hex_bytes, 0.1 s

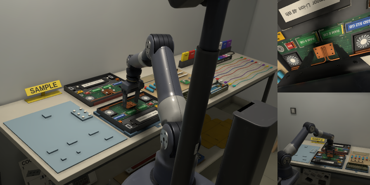R 38 765 1439, 0 100 0, -70 0 -72, 74. Base. Camera 809, 5 44 90, 99 -10 0

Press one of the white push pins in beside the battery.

7F382E7557F9806801537800800800
